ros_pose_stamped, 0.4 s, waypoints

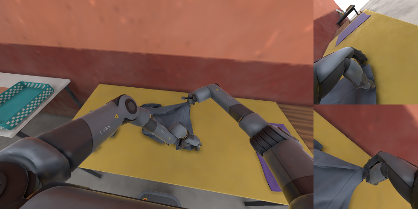R 717 -140 332, 0 -1 -100, 100 1 0, 0, tips 18 46 120, 25 59 124, 6 57 124, -13 53 121. L 449 -158 206, 0 1 -100, -8 100 1, 73, tips 17 -2 124, 28 -91 125, 6 -92 125, -17 -91 121. Base. Head 9 49. Camera 128 12 963, 65 10 -75, 15 -99 0
right_pose: {position: {x: 0.7167, y: -0.1402, z: 0.3320}, orientation: {x: 0.703, y: 0.711, z: -0.002, w: 0.005}}
right_gripper: {position: 0.0000}
right_thumb: {thumb_x: 0.0178, thumb_y: 0.0458, thumb_z: 0.1203}
right_index: {index_x: 0.0246, index_y: 0.0590, index_z: 0.1245}
right_middle: {middle_x: 0.0056, middle_y: 0.0573, middle_z: 0.1241}
right_ring: {ring_x: -0.0131, ring_y: 0.0526, ring_z: 0.1210}
left_pose: {position: {x: 0.4486, y: -0.1583, z: 0.2058}, orientation: {x: 0.042, y: -0.999, z: -0.003, w: 0.001}}
left_gripper: {position: 0.0730}
left_thumb: {thumb_x: 0.0169, thumb_y: -0.0019, thumb_z: 0.1238}
left_index: {index_x: 0.0276, index_y: -0.0912, index_z: 0.1247}
left_middle: {middle_x: 0.0056, middle_y: -0.0917, middle_z: 0.1246}
left_ring: {ring_x: -0.0166, ring_y: -0.0914, ring_z: 0.1211}
base: {forward: 0.0000, left: 0.0000, turn_left: 0.000}
head: {pan: 0.151, tilt: 0.850}

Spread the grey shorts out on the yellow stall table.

right_pose: {position: {x: 0.7168, y: -0.1403, z: 0.3321}, orientation: {x: 0.704, y: 0.711, z: -0.002, w: 0.005}}
right_thumb: {thumb_x: 0.0207, thumb_y: 0.0642, thumb_z: 0.1112}
right_index: {index_x: 0.0236, index_y: 0.0418, index_z: 0.1173}
right_middle: {middle_x: 0.0056, middle_y: 0.0490, middle_z: 0.1202}
right_ring: {ring_x: -0.0132, ring_y: 0.0525, ring_z: 0.1210}
left_pose: {position: {x: 0.4480, y: -0.1580, z: 0.2020}, orientation: {x: 0.042, y: -0.999, z: -0.002, w: 0.001}}
left_gripper: {position: 0.0676}
left_thumb: {thumb_x: 0.0169, thumb_y: -0.0072, thumb_z: 0.1231}
left_index: {index_x: 0.0276, index_y: -0.0882, index_z: 0.1247}
left_middle: {middle_x: 0.0056, middle_y: -0.0896, middle_z: 0.1243}
left_ring: {ring_x: -0.0166, ring_y: -0.0864, ring_z: 0.1211}
head: {pan: 0.153, tilt: 0.849}
